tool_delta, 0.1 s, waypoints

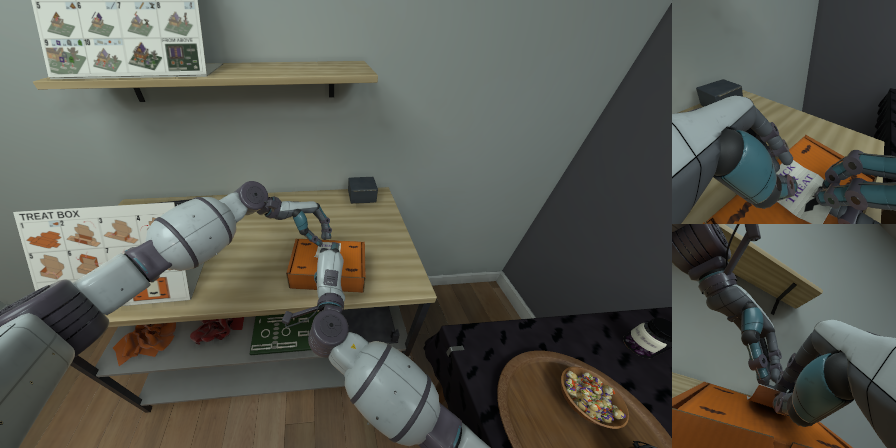R -27 592 541, -4 54 84, 18 -82 54, 0, tips 21 48 153, 29 63 155, 6 65 154. L -46 576 611, 50 81 -31, -61 8 -79, 16, tips 22 -40 153, 30 -76 155, 6 -76 155. Base. Camera 705, 0 65 76, 100 0 0

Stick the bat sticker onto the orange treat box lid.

R499497500501499500500t501511496i500494497m500496498 L508502519498503504501t500500500i500500500m500500500 B500500500
